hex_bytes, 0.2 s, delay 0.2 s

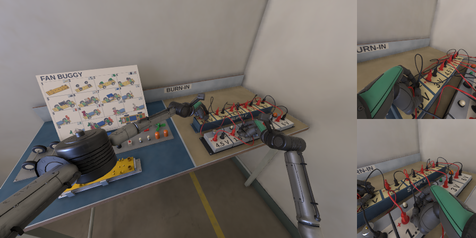R 290 433 431, -52 72 45, 58 -8 81, 1, tips 19 35 107, 19 57 108, 7 45 63, -10 43 56, -22 42 51. L 156 423 527, 70 71 -1, -10 8 -99, 1, tips 21 -36 106, 18 -58 109, 7 -46 62, -10 -43 56, -23 -42 50. Base. Head 0 31. Camera 473, 0 64 77, 100 0 0

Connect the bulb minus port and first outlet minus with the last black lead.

8078017FB800800800FFF8008008008008008008008008008008008008008008008098087F6800800800FFF800800800800800800800800800800800800800800800800800800800800
